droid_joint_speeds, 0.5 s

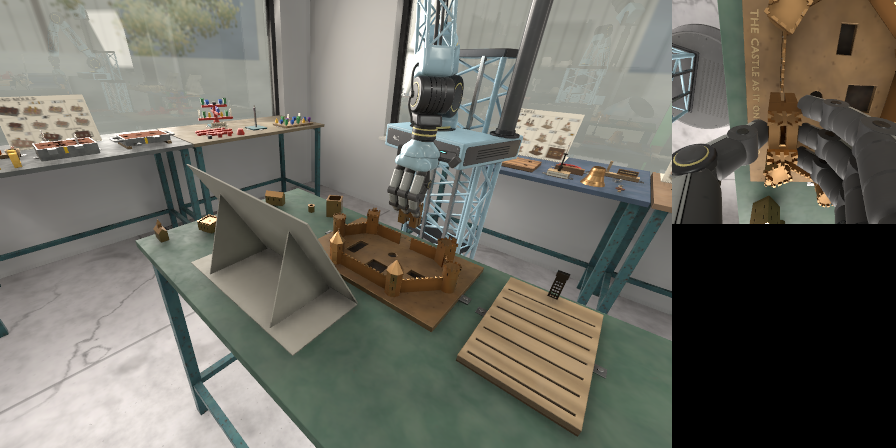R joints -21 21 21 143 -28 17 50, 371 251 148, 4 1 -100, 96 28 4, 24, tips 0 -26 176, 30 22 178, 0 22 178, -30 21 178. Torso joints 609. Base. Camera 948 794 483, -46 -75 -47, -86 51 3

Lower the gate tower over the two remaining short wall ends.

[-0.21, 0.13, -0.22, 0.00, -0.15, -0.14, 0.18, 0.94, 0.000, 0.000, 0.000, 0.000, 0.000, 0.000, 0.000, 0.000, 0.000, 0.000, 0.000, 0.000, 0.000, 0.000, 0.000, 0.000]
